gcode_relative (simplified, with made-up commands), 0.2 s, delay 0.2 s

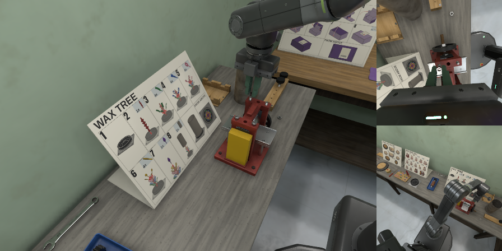R 496 -235 198, 0 0 -100, -100 10 0, 12. Camera 327 355 626, 42 -59 -69, -84 -54 -5

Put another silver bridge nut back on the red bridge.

G91 G1 X-0.3 Y-0.2 Z-5.0 A0.0 B0.0 C0.0 S6.1
